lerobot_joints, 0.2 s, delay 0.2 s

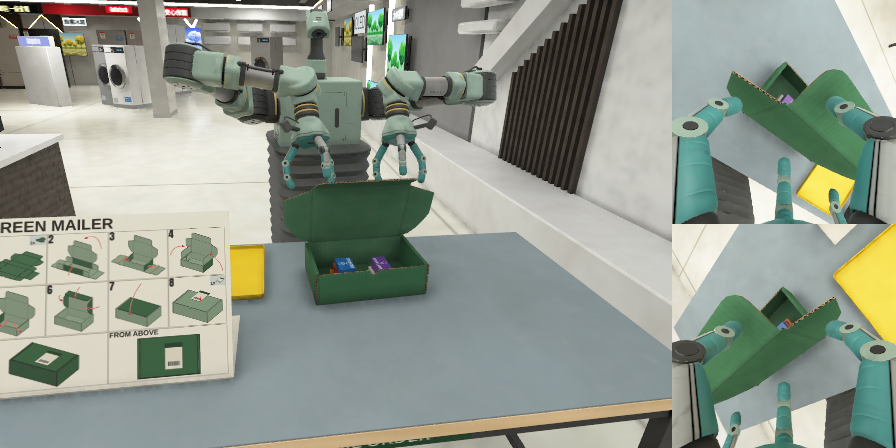R joints 115 32 -103 122 -130 92 52, 509 -105 255, 51 3 -86, -84 -22 -50, 104, tips 0 -60 147, 52 30 147, -52 30 147. L joints 104 35 -90 121 -137 102 37, 518 110 254, 50 -8 -87, 82 -30 49, 104, tips 0 60 147, 52 -30 147, -52 -30 147. Torso joints 325. Base. Camera 1471 -312 553, -89 24 -39, 25 97 2
{"right_j1.pos": 115.2, "right_j2.pos": 32.0, "right_j3.pos": -103.1, "right_j4.pos": 122.4, "right_j5.pos": -130.1, "right_j6.pos": 92.2, "right_j7.pos": 51.9, "right_grip.pos": 73, "right_thumb_x.pos": 0.0, "right_thumb_y.pos": -59.5, "right_thumb_z.pos": 146.9, "right_index_x.pos": 52.0, "right_index_y.pos": 30.0, "right_index_z.pos": 146.7, "right_middle_x.pos": -51.8, "right_middle_y.pos": 29.9, "right_middle_z.pos": 146.5, "left_j1.pos": 104.3, "left_j2.pos": 35.1, "left_j3.pos": -89.9, "left_j4.pos": 120.8, "left_j5.pos": -137.0, "left_j6.pos": 101.9, "left_j7.pos": 36.7, "left_grip.pos": 73, "left_thumb_x.pos": 0.0, "left_thumb_y.pos": 60.5, "left_thumb_z.pos": 146.7, "left_index_x.pos": 51.9, "left_index_y.pos": -30.1, "left_index_z.pos": 146.8, "left_middle_x.pos": -51.6, "left_middle_y.pos": -29.5, "left_middle_z.pos": 146.8, "t1.pos": 324.8, "forward.pos": 0.0, "left.pos": 0.0, "turn_left.pos": 0.0}

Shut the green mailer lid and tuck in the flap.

{"right_j1.pos": 114.9, "right_j2.pos": 25.8, "right_j3.pos": -107.7, "right_j4.pos": 112.8, "right_j5.pos": -123.7, "right_j6.pos": 95.2, "right_j7.pos": 41.5, "right_grip.pos": 73, "right_thumb_x.pos": 0.0, "right_thumb_y.pos": -59.5, "right_thumb_z.pos": 146.8, "right_index_x.pos": 52.3, "right_index_y.pos": 30.2, "right_index_z.pos": 146.7, "right_middle_x.pos": -52.0, "right_middle_y.pos": 29.6, "right_middle_z.pos": 146.4, "left_j1.pos": 105.7, "left_j2.pos": 29.4, "left_j3.pos": -96.0, "left_j4.pos": 111.8, "left_j5.pos": -133.1, "left_j6.pos": 105.3, "left_j7.pos": 27.9, "left_grip.pos": 73, "left_thumb_x.pos": 0.0, "left_thumb_y.pos": 59.7, "left_thumb_z.pos": 146.7, "left_index_x.pos": 52.1, "left_index_y.pos": -30.2, "left_index_z.pos": 146.7, "left_middle_x.pos": -51.9, "left_middle_y.pos": -29.6, "left_middle_z.pos": 146.8, "t1.pos": 324.8, "forward.pos": -0.1, "left.pos": 0.0, "turn_left.pos": 0.0}
